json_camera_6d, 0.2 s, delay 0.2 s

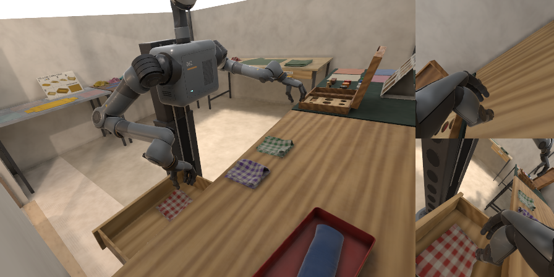R -108 189 873, 5 92 40, 64 -33 69, 32, tips 17 23 123, 26 71 124, 6 71 124, -15 71 121. L 506 -223 1180, 29 89 36, -84 6 53, 28, tips 17 -25 124, 26 -69 125, 6 -69 125, -15 -69 121. Base. Camera 1379, -11 -88 -47
{"right": {"position": [-0.108, 0.189, 0.873], "rotation": [-0.763, -0.222, 0.607, 0.645, -0.331, 0.689], "gripper": 0.032, "thumb": [0.017, 0.023, 0.123], "index": [0.026, 0.071, 0.124], "middle": [0.006, 0.071, 0.124], "ring": [-0.015, 0.071, 0.121]}, "left": {"position": [0.506, -0.223, 1.180], "rotation": [-0.455, 0.453, -0.766, -0.843, 0.057, 0.535], "gripper": 0.028, "thumb": [0.017, -0.025, 0.124], "index": [0.026, -0.069, 0.125], "middle": [0.006, -0.069, 0.125], "ring": [-0.015, -0.069, 0.121]}, "base": [0.000, 0.000, 0.000]}

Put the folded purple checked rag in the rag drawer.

{"right": {"position": [-0.067, 0.169, 0.825], "rotation": [-0.750, -0.235, 0.618, 0.657, -0.365, 0.659], "gripper": 0.032, "thumb": [0.017, 0.023, 0.123], "index": [0.026, 0.071, 0.124], "middle": [0.006, 0.071, 0.124], "ring": [-0.015, 0.071, 0.121]}, "left": {"position": [0.506, -0.223, 1.180], "rotation": [-0.455, 0.454, -0.766, -0.843, 0.056, 0.535], "gripper": 0.028, "thumb": [0.017, -0.025, 0.124], "index": [0.025, -0.069, 0.125], "middle": [0.006, -0.069, 0.125], "ring": [-0.015, -0.070, 0.121]}, "base": [0.000, 0.000, 0.000]}
